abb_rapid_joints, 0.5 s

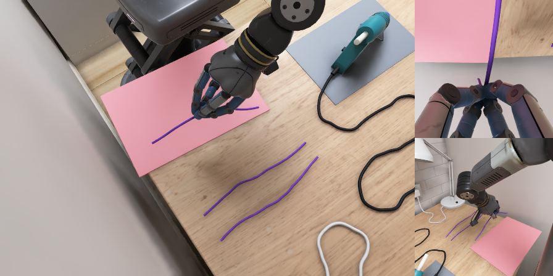R joints -92 33 94 -45 67 75, 154 407 1001, 66 -4 -75, 58 67 47, 0, tips 0 -5 121, 6 0 122, 0 4 127, -5 0 126. Torso joints 224. Camera 271 598 1515, -18 -26 -95, -82 57 0
MoveAbsJ [-92.2,32.5,93.7,-45.4,66.6,74.9], vmax, fine, tool0;
g_MoveTo 0.0;
Set_thumb [0.0,-5.2,121.1];
Set_index [6.4,0.0,121.9];
Set_middle [0.0,4.4,127.1];
Set_ring [-5.5,0.0,126.1];
Set_torso [223.7];

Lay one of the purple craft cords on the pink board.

MoveAbsJ [-92.0,17.8,123.4,-50.3,57.5,87.4], vmax, fine, tool0;
g_MoveTo 0.5;
Set_thumb [0.0,19.1,100.0];
Set_index [-28.8,0.0,85.7];
Set_middle [0.0,-42.4,77.7];
Set_ring [38.6,0.0,79.0];
